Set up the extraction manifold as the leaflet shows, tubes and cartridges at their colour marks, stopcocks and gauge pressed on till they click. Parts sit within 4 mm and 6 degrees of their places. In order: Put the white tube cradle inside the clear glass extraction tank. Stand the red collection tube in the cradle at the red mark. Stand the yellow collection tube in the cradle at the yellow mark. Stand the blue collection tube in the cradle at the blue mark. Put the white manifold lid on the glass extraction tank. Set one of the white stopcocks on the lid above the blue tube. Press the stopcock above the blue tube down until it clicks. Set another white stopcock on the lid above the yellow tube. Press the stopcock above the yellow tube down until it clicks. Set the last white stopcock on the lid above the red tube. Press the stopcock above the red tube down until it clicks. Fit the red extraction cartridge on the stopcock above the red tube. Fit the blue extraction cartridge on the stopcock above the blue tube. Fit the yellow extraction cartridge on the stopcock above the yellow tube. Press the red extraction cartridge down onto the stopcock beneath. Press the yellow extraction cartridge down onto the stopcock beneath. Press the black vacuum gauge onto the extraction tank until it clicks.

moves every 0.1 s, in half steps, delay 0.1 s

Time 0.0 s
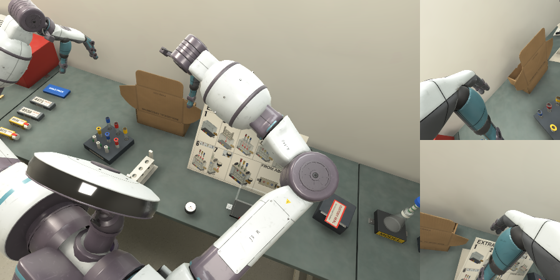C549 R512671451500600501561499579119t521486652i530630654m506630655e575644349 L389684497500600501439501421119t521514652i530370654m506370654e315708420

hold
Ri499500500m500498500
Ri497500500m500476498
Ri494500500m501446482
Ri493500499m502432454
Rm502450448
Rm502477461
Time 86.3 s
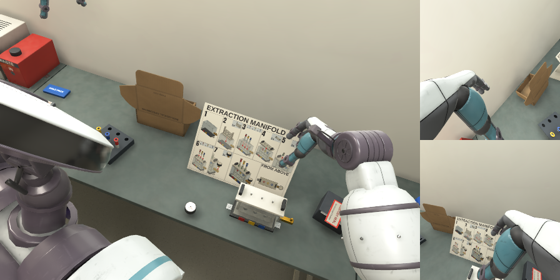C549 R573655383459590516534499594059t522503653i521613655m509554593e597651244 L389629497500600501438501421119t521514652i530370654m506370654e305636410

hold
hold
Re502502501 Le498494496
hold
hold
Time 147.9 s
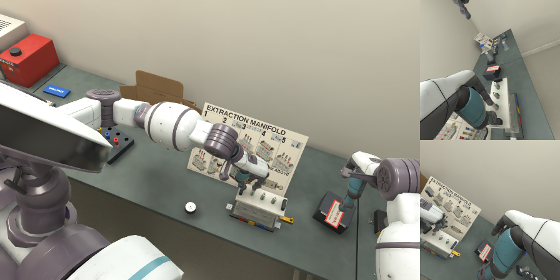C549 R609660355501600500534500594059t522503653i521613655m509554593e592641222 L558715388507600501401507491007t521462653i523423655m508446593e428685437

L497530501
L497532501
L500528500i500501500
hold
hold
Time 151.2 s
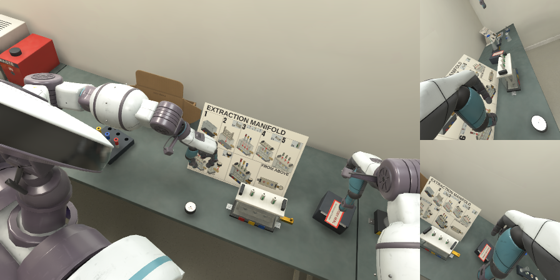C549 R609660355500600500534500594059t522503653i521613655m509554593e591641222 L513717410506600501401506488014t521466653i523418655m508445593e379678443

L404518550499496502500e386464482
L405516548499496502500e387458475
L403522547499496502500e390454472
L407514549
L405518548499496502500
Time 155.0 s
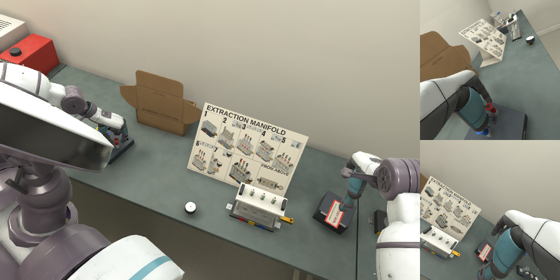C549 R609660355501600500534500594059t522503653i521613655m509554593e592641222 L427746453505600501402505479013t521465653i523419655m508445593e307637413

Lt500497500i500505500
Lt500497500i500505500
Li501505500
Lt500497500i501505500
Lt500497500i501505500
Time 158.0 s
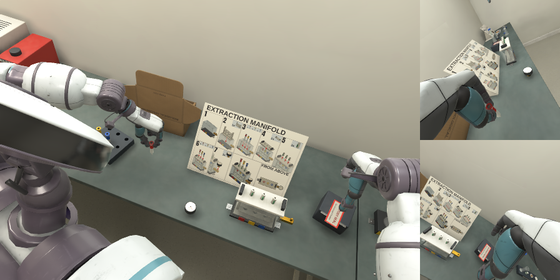C549 R609660355501600500534500594059t522503653i521613655m509554593e592641222 L470723433505600500400505494000t521458653i524430655m508445579e327654428

L592474457500512500500e589542543
L590474456500512500500e594536539
L590472456501514498500e596534535
L590472456499514497500e601530531
L590474456498512499500
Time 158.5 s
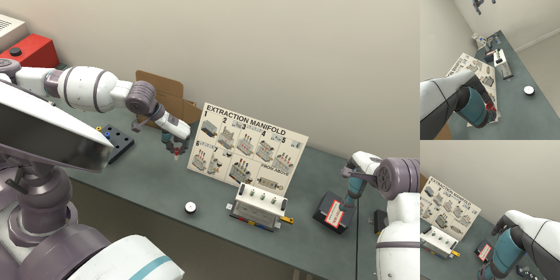C549 R609660355501600500534500594059t522503653i521613655m509554593e592641222 L495716421505600499400505506000t521458653i524430655m508445579e351666439

L592470457500512500500
L590472456500512500500
L590472456501512498500
L590472456501512498500e608504512
L590472456501512498500e609498508
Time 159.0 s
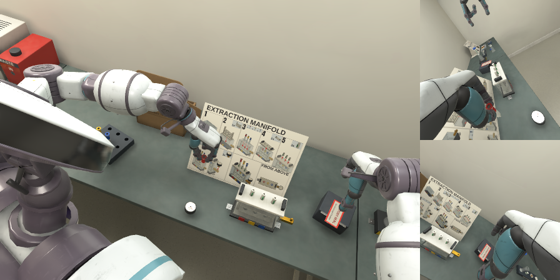C549 R609660355501600500534500594059t522503653i521613655m509554593e592641223 L520708410505600498402505518000t521458653i524430655m508445579e381672446

L590472456498512499500e610498502
L590474456498512499500e609498496
L591474458501510498500
L590476456501508498500
L586480458501508498500
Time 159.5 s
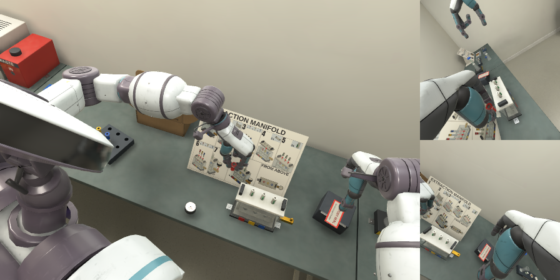C549 R609660355501600500534500594059t522503653i521613655m509554593e592641222 L545701398505600497404505528000t521458653i524430655m508445579e411671446

L580482461501506498500
L567490467500504500500
L548504476500504500500e550496485
L528516487e525502490
L510520495e505510496
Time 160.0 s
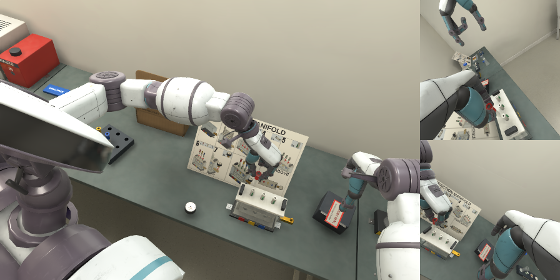C549 R609660355501600500534500594059t522503653i521613655m509554593e592641222 L563699389504600497406504533000t521458653i524430655m508445579e434670442

L501520498
L497510501
hold
hold
hold
hold
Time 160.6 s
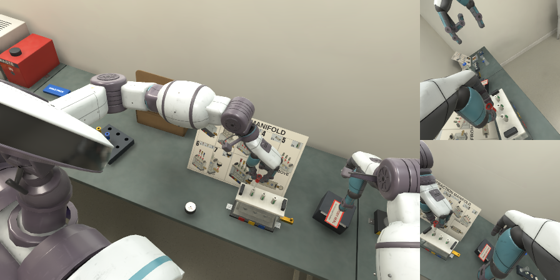C549 R609660355501600500534500594059t522503653i521613655m509554593e592641222 L564702389504600497406505533000t521458653i524430655m508445579e434671441

L499502497498500499500t502487496m500499500
L498502496496500500500
L498506496
L500510500
L500512500
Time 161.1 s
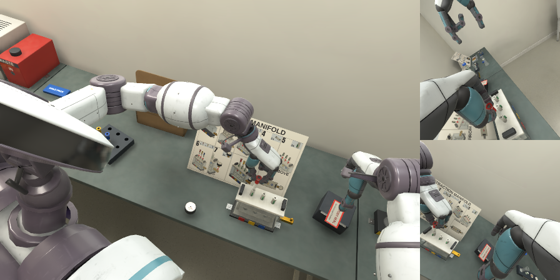C549 R609660355501600500534500594059t522503653i521613655m509554593e592641222 L563703388505600495406506533000t522458653i524430655m508444579e434672441

L500510500
L500506500
hold
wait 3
L500504500
L500506500
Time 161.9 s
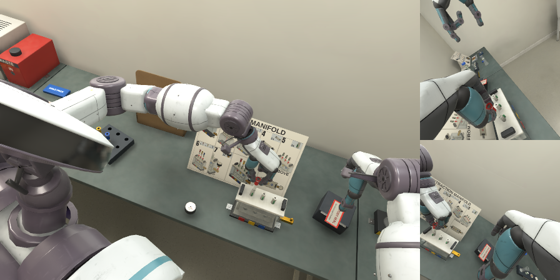C549 R609660355501600500534500594059t522503653i521613655m509554593e592641222 L563705388505600495406506533000t522458653i524430655m508444579e433674441

L500508500
L500506500
L500506500
L500504500
hold
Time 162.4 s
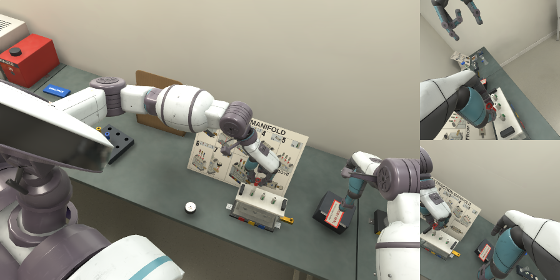C549 R609660355501600500534500594059t522503653i521613655m509554593e592641222 L563706388505600495406506533000t522458653i524430655m508444579e433674440

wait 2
Lt500494498i501506498
Lt500501500i500501500
Li500499500
hold
Lt500501500i500499500
Li500499500
Lt500505500i499495500m500500501
Lt500508500i498489499m500499504
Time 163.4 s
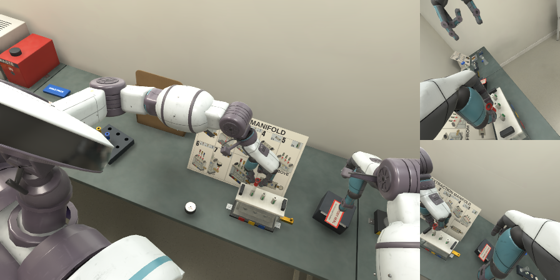C549 R609660355501600500534500594059t522503653i521613655m509554593e592641222 L563707388505600495406506533004t522461653i524428655m508444579e433675440

Lt500507500i499491499m500501508
Lt500503500i499494500m500504508
Lt500499500m500501508
Lm500498504
Lm500498504
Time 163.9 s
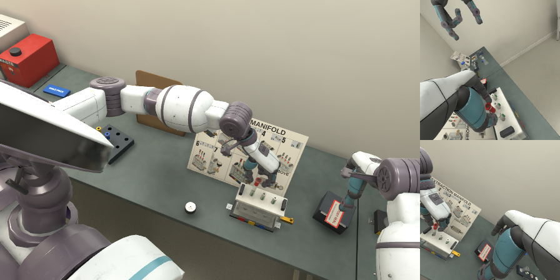C549 R609660355501600500534500594059t522503653i521613655m509554593e592641222 L563707388505600495406506533014t521467653i523418655m509446589e433675440

hold
hold
L500482500m500501502
L497462501
L482452510500498500500
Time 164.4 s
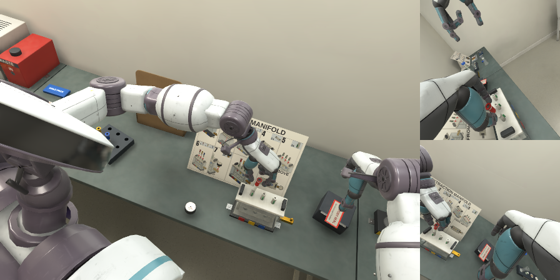C549 R609660355501600500534500594059t522503653i521613655m509554593e592641222 L563704388505600495406506533014t522466653i523418655m509446592e433674440

L458458521500496500500
L432474535500496500500e430484524
L413494544500494500500e407492526
L405506548500492500500e396500521
L405514548499492502500e393502515
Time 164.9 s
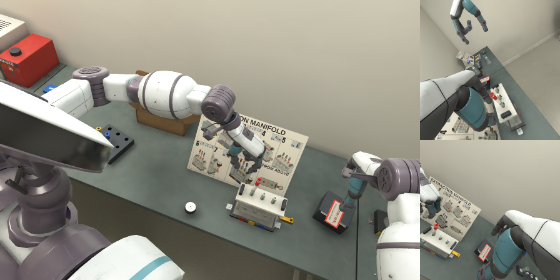C549 R609660355500600500534500594059t522503653i521613655m509554593e591641222 L547697396505600496404506528014t522466653i523418655m509446593e419669445

L409510549500492500500e392496509
L409514546499492502500e391496506
L407516545499490502500e390494501
L408516548501490503500
L408516548502490501500
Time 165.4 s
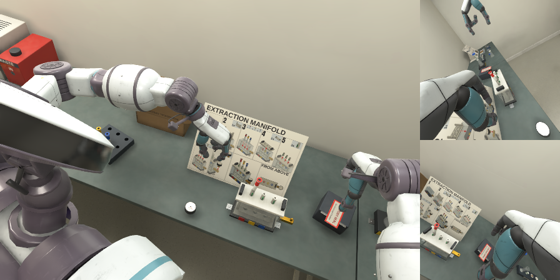C549 R609660355500600500534500594059t522503653i521613655m509554593e592641222 L522701409506600497402506520014t522466653i523418655m509446593e389669447

L407518545500488500500
L409518546499488502500
L409518546499488502500
L409520546499488502500e392466471
L409522546502488501500e395460468
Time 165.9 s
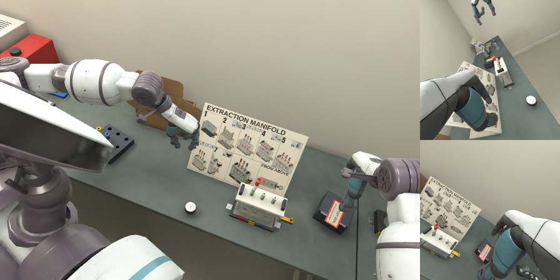C549 R609660355500600500534500594059t522503653i521613655m509554593e591641222 L496706421506600498401506509014t521466653i523418655m509446593e358665442

L409522546502488501500
L409524546499488502500
L409522546499488502500
L409522546502488501500
L409524546502488501500
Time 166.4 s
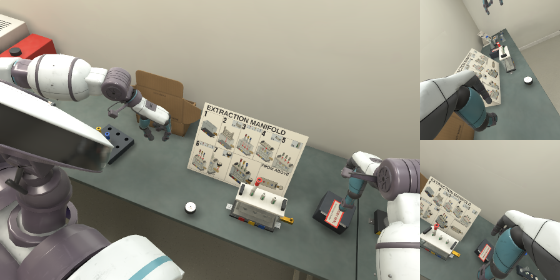C549 R609660355500600500534500594059t522503653i521613655m509554593e591641222 L471712433506600499400506498014t521466653i523418655m509446593e331654431

L409526546500488500500
L409526546500490500500
L409526546499490502500
L411528545499490502500
L411530545502490501500
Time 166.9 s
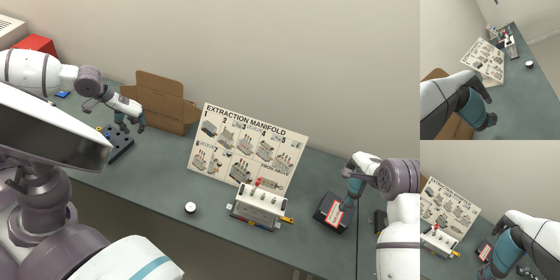C549 R609660355501600500534500594059t522503653i521613655m509554593e591641222 L446719446506600500401506487014t521466653i523418655m509446593e312640417

L411530545502490501500
L413532544500492500500
L419534541500494500500
L429534537502494501500
L444536528
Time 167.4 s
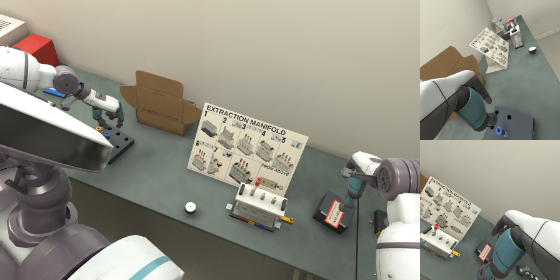C549 R609660355501600500534500594059t522503653i521613655m509554593e591641222 L423727457506600501402506480014t521466653i523418655m509446593e303628408

L462534518499496502500e496502495
L480532509499498502500e497512498
L495526504e501512503
L499518497
hold
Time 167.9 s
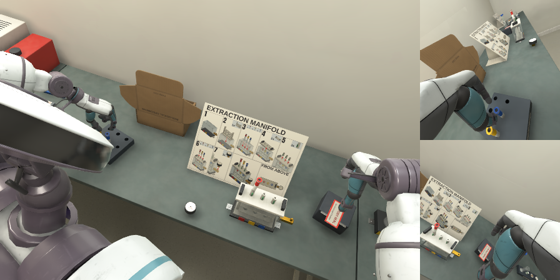C549 R609660355501600500534500594059t522503653i521613655m509554593e592641222 L415736460505600501403505478014t521466653i523418655m509446593e302628406

hold
hold
hold
hold
L506514499
L509530497
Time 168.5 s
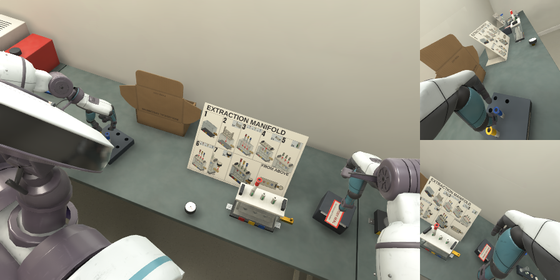C549 R609660355501600500534500594059t522503653i521613655m509554593e592641222 L415736460505600501403505478014t521466653i523418655m509446593e302628406

L508538495
L501538498
L500532500
L501522498
L501510498
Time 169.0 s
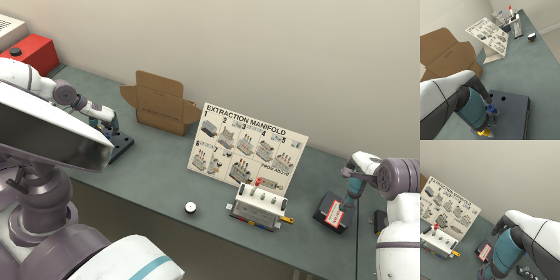C549 R609660356501600500534500594059t522503653i521613655m509554593e592641222 L417744460505600501403505478014t521466653i523418655m509446593e305632409

hold
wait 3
Lt500498500i501504500
Lt500496500i501506500
hold
Lt500497500i501506500
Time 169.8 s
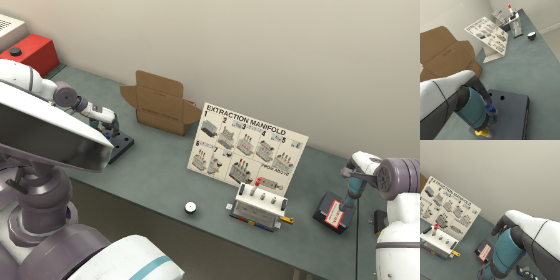C549 R609660355501600500534500594059t522503653i521613655m509554593e592641222 L417746460505600501403505478011t522464653i524421655m509446593e305633410

Lt500497500i501505500
Li500505500
Lt500497500i500505500
Lt499496500i500505500
Lt500499500i501503499
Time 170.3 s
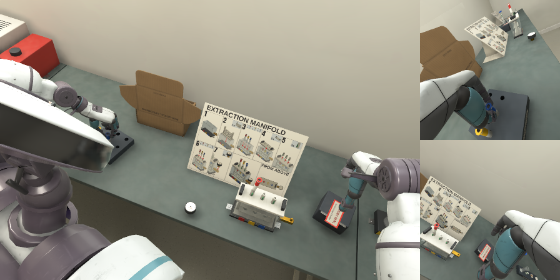C549 R609660355501600500534500594059t522503653i521613655m509554593e592641222 L417746460505600501403505478003t522460653i524428655m509446593e305633410

Lt500494498i501507497m500500498
Lt501489496i502512495m500501496
Lt502486496i502513496
Li502512496m500500496
Lm500500496
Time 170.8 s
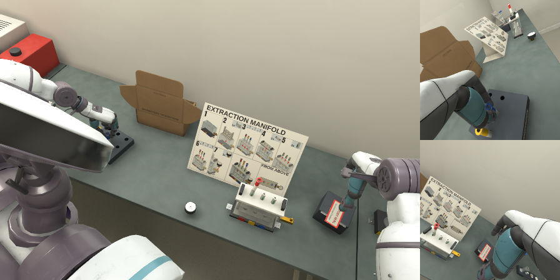C549 R609660355501600500534500594059t522503653i521613655m509554593e592641222 L417746460505600501403505478000t522459653i524430654m509447590e305633410

Li502513495m500500496
Lm500500496
hold
Li502512496m500500496
hold
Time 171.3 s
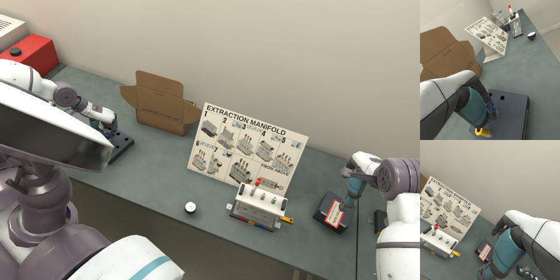C549 R609660355501600500534500594059t522503653i521613655m509554593e592641222 L417746460505600501403505478000t522459653i524431654m509446584e305633410

L500490500m500500496
L500470500
L510452495
L531442484m500498499
L557446475
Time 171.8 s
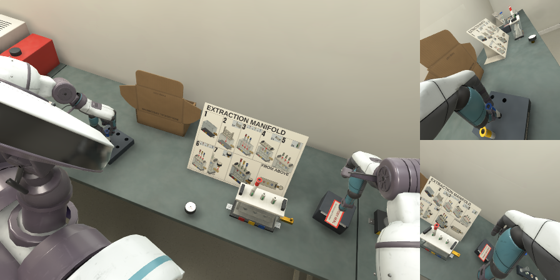C549 R609660356501600500534500594059t522503653i521613655m509554593e592641222 L418740459505600501403505478000t522458653i524430655m509446580e304631408

L579458465
L594468461
L599472461
L600474462
L600476462501502498500
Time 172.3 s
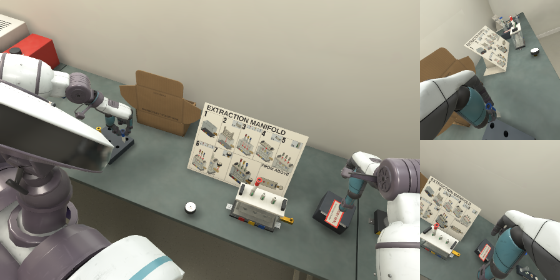C549 R609660355501600500534500594059t522503653i521613655m509554593e592641222 L439729450505600501403505478001t522458653i524430655m509444579e309637414

L600476462
L602476463e564556548
L603476466e575554550
L602476468
L601478465500502500500
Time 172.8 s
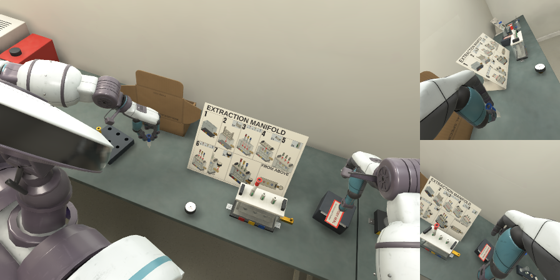C549 R609660355501600500534500594059t522503653i521613655m509554593e592641222 L467722441505600501402505479001t522458653i524430655m509444579e326653427

L601478465
L603478466
L603476466e605540536
L601476465e607532533
L600476462501502498500
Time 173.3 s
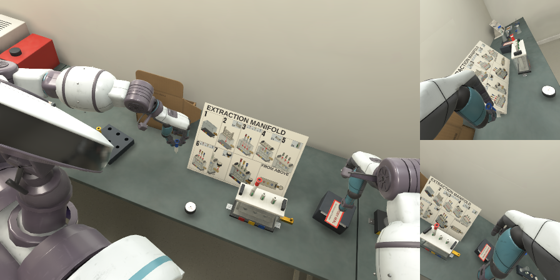C549 R609660355501600500534500594059t522503653i521613655m509554593e592641222 L494716432505600500402505480001t522458653i524430655m509444579e352667439

L599478461
L597474460
L596474457e615516514
L597476453e615510510
L597474453e615508502
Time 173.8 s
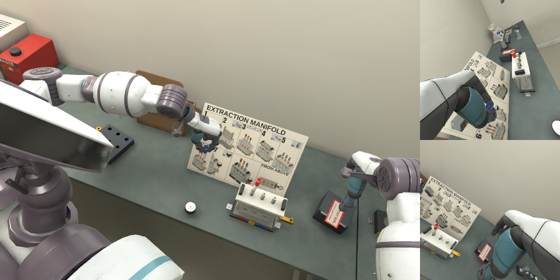C549 R609660355501600500534500594059t522503653i521613655m509554593e592641223 L522710421505600500402505480001t522458653i524430655m509444579e383674445

L593474451e612506496
L591476447501502498500e610504492
L591476444e610500487
L590476441e609498482
L588476440e607494478
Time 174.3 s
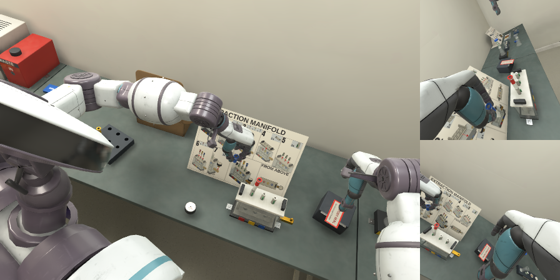C549 R609660355501600500534500594059t522503653i521613655m509554593e592641222 L547703408505600500402505481001t522458653i524430655m509444579e414675444

L586478436e603494473
L584480435e600492469
L580482435e595490466
L573486438e585492464
L561492446e568496468
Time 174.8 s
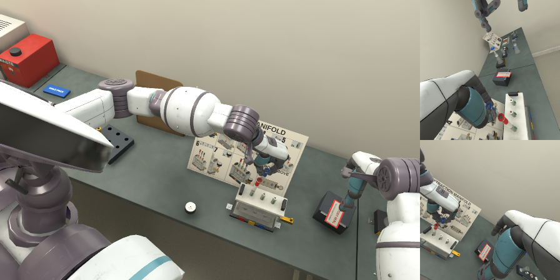C549 R609660355501600500534500594059t522503653i521613655m509554593e592641222 L571697391505600500402505481001t522458653i524430655m509444579e443673437

L545506460
L525522476
L510524492
L500520500
L499510502
